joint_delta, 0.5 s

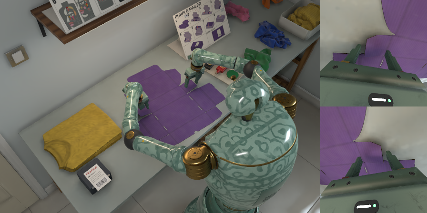R joints 86 26 -79 64 114 -99 65, 621 -168 33, -1 17 -99, 1 -99 -17, 70. L joints 81 28 -70 67 110 -104 69, 616 186 34, 0 -17 -99, 1 -99 17, 70. Torso joints 253. Base. Camera -279 664 1422, 50 -34 -80, -56 -83 0

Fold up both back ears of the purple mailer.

R503481497500498500519500 L505478494497497500519500 B500500500
